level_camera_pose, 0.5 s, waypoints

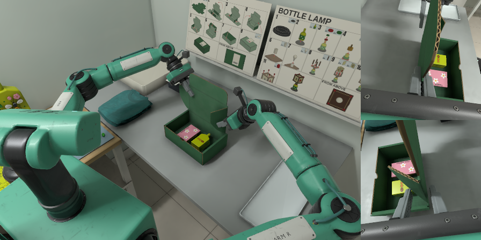R 136 698 742, -49 70 52, 73 0 69, 34. L 17 651 880, 51 67 -54, -73 1 -68, 2. Base. Camera 837, -4 67 74, 100 5 0
R534674435451570552573500569034 L504663470551567446427501432002 B500500500

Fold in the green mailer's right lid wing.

R533675438447562557573500568000 L504663470551566445427500432000
